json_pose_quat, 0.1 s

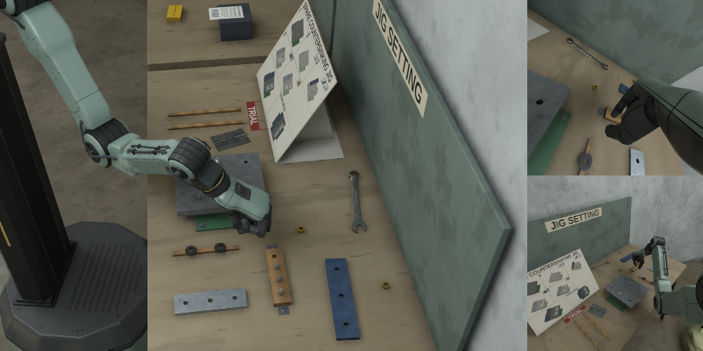R 626 -324 86, -1 0 -100, 100 -2 -1, 8, tips 20 37 149, 21 75 151, 8 53 89, -13 49 80. Base. Camera 736 -1307 1223, -6 71 -70, 100 8 0
{"arm": {"position": [0.626, -0.324, 0.086], "rotation": [0.006, -0.713, -0.701, 0.004], "gripper": 0.008, "thumb": [0.020, 0.037, 0.149], "index": [0.021, 0.075, 0.151], "middle": [0.008, 0.053, 0.089], "ring": [-0.013, 0.049, 0.080]}, "base": [0.000, 0.000, 0.000]}

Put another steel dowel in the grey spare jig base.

{"arm": {"position": [0.662, -0.355, 0.078], "rotation": [0.000, -0.704, -0.710, 0.003], "index": [0.021, 0.075, 0.150]}}
